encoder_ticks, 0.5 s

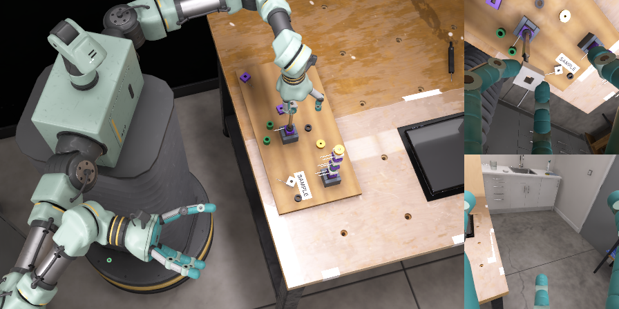R joints 32 95 18 141 -138 75 -31, 419 -372 563, 100 3 -7, 0 -94 -35, 142, tips 0 -82 147, 71 41 147, -71 41 147. L joints 94 34 -79 97 133 -123 -67, 530 159 252, 10 -2 -99, 99 13 10, 54, tips 0 62 147, 29 -17 147, -8 -4 147. Torso joints 429. Camera 583 -677 1749, -12 40 -91, 97 23 -2
2411,3132,2250,3653,475,2905,1696,142,0,-82,147,71,41,147,-71,41,147,3121,2434,1149,3156,3561,648,1290,54,0,62,147,29,-17,147,-8,-4,147,429

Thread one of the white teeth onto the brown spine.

2412,3132,2250,3652,475,2906,1695,142,0,-82,147,71,41,147,-71,41,147,3108,2454,1174,3166,3555,634,1214,39,0,62,146,20,-14,144,1,-6,144,429
